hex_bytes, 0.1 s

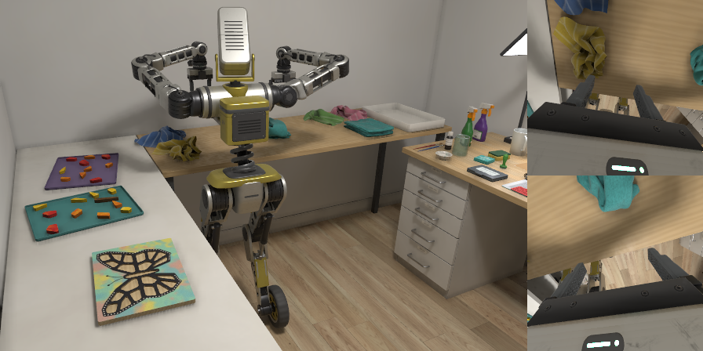R 101 493 2144, 0 100 0, 93 0 37, 110. L -291 470 2076, 0 100 1, 91 0 41, 70. Base. Camera 750, 1 39 92, 100 -1 0

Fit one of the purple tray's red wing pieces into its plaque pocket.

8008008008008008000008346D886680981677293E800800800
